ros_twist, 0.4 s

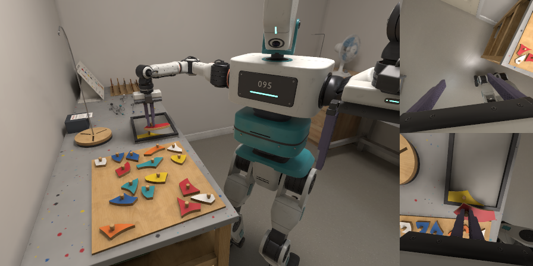R 217 -551 105, 1 1 -100, -85 52 0, 12. L 409 318 310, 0 0 -100, 0 -100 0, 128. Base. Camera 850 295 573, -69 -57 -46, -63 78 -2

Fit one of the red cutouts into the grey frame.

right_twist: {linear: {x: -0.128, y: -0.076, z: -0.039}, angular: {x: 0.00, y: -0.01, z: -0.78}}
right_gripper: {position: 0.000}
left_twist: {linear: {x: 0.000, y: 0.000, z: 0.000}, angular: {x: 0.00, y: 0.00, z: 0.00}}
left_gripper: {position: 0.128}
cmd_vel: {linear: {x: 0.000, y: 0.000}, angular: {z: 0.000}}
